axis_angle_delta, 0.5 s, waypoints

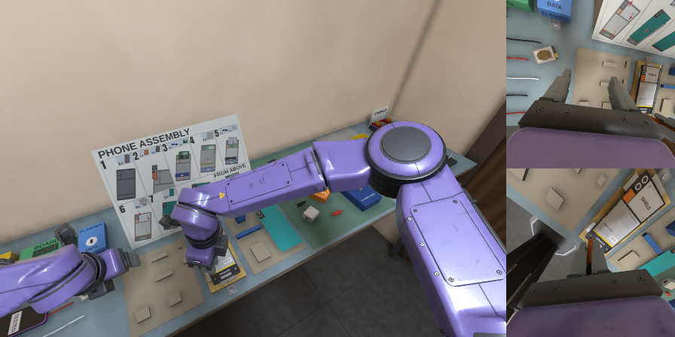R 425 18 895, 0 0 -100, 92 -38 0, 11. L 456 224 909, 49 -3 -87, 22 -96 15, 70. Base. Camera 132 -19 1450, 73 -17 -66, -22 -97 0

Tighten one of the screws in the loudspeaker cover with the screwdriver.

right position: -0.3 -0.1 0.0; rotation: 0.00 0.00 1.00 70.4; gripper: 0.0
left position: 0.0 0.0 0.0; rotation: -0.90 0.41 0.14 0.1
base: 0.0 0.0 0.0
